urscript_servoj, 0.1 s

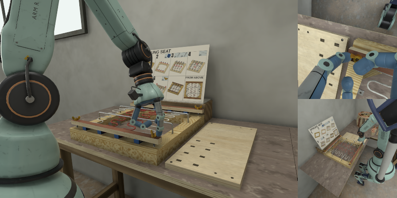R joints 22 -3 140 -31 36 -65, 219 -195 84, -13 -36 -93, 32 87 -38, 9, tips 0 0 147, 17 10 109, -16 9 108. Torso joints 152. Base. Camera -234 -480 283, 81 56 -18, 56 -83 -4
servoj([0.3825, -0.0548, 2.4364, -0.5462, 0.6353, -1.1415])
rq_move(238)
set_thumb([0.000, 0.000, 0.147])
set_index([0.017, 0.010, 0.109])
set_middle([-0.016, 0.009, 0.108])
set_torso([0.152])
set_base([0.000, 0.000, 0.0000])

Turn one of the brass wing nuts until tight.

servoj([0.3789, -0.0654, 2.4510, -0.5481, 0.6364, -1.1353])
set_index([0.017, 0.010, 0.108])
set_base([0.000, 0.000, -0.0001])
